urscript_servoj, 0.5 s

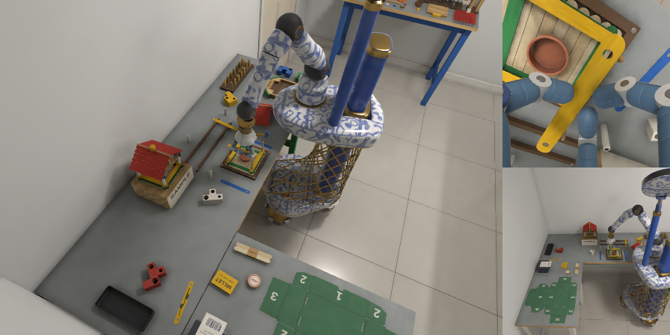R joints -50 34 7 110 -6 36 -16, 305 364 113, 0 1 -100, 24 97 1, 16, tips 0 -20 133, 12 8 132, -11 8 132. Torso joints 584. Base. Camera 141 1228 1183, 9 -59 -80, -98 -19 3
servoj([-0.8804, 0.5928, 0.1173, 1.9207, -0.1010, 0.6295, -0.2706])
rq_move(226)
set_thumb([0.000, -0.020, 0.133])
set_index([0.012, 0.008, 0.132])
set_middle([-0.011, 0.008, 0.132])
set_torso([0.584])
set_base([0.000, 0.000, 0.0000])

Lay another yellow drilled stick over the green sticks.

servoj([-0.8935, 0.6570, 0.1146, 1.8387, -0.1061, 0.6474, -0.2609])
rq_move(252)
set_thumb([0.000, -0.017, 0.132])
set_index([0.011, 0.007, 0.131])
set_middle([-0.011, 0.006, 0.131])
set_base([0.000, 0.000, 0.0001])
